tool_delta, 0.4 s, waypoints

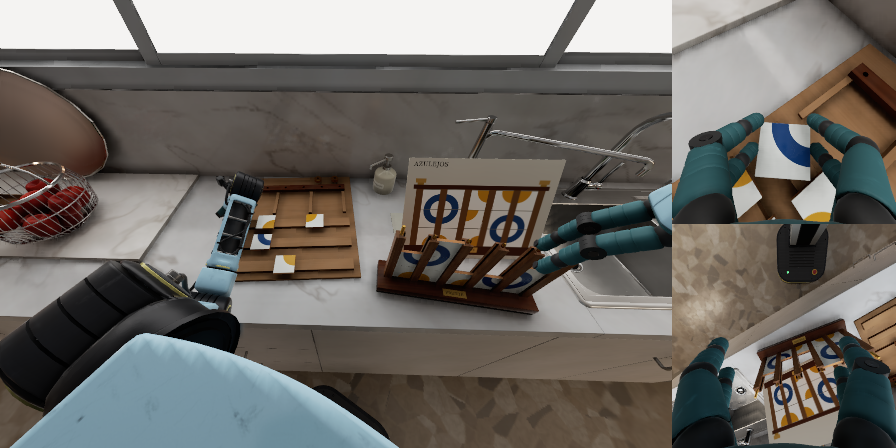R 306 225 117, 0 100 0, -85 0 52, 112, tips 19 -66 131, 19 66 131, -19 66 131, -19 -66 131. L -334 542 524, -50 79 36, 59 0 81, 44, tips 18 31 131, 19 -28 131, -19 -36 131, -19 37 131. Base. Head 32 49. Camera 1531, 0 75 66, 100 0 0

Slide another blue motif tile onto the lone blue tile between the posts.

R500500500i500500500m500500500 L501502495500501501508t500502500i500494501m500506500r500493500 B500500500
